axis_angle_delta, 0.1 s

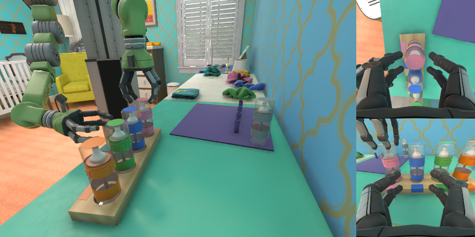R 543 132 95, 21 97 -14, 98 -22 0, 61, tips 19 -39 147, 18 39 147, -18 38 146, -18 -39 147. L 483 257 165, 0 0 -100, 27 96 0, 53, tips 19 35 147, 18 -35 147, -18 -35 147, -18 35 147. Base. Camera 1030 344 322, -91 5 -40, 7 100 -5

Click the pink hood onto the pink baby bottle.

right position: 0.0 0.0 0.0; gripper: 6.1; thumb: 0.0 0.0 0.0; index: 0.0 0.0 0.0; middle: 0.0 0.0 0.0; ring: 0.0 0.0 0.0
left position: 0.9 1.3 3.0; rotation: -0.38 0.89 0.26 0.1; gripper: 5.3; thumb: 0.0 0.0 -0.1; index: 0.0 0.0 0.0; middle: 0.0 0.0 0.0; ring: 0.0 0.0 0.0
base: 0.0 0.0 0.0
